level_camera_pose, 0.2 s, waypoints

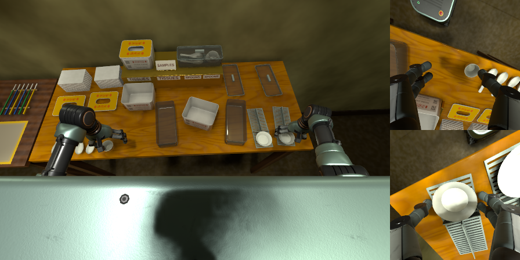R 479 812 331, -1 100 -1, -94 -1 33, 87, tips 0 -53 146, 12 52 147, -12 51 147. L -360 686 252, -1 100 0, -95 -1 -32, 88, tips 0 53 146, 12 -52 146, -12 -52 147. Base. Head 0 65. Camera 834, 0 91 42, 100 0 0
R620703333499600499406499533087t500500500i500500500m500500500 L410671313499600500405499468088t500500500i500500500m500500500 B500500500 E500500

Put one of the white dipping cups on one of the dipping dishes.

R620702333499600499406499533088 L409672313499600500405499468086t500497500i500502500m500502500
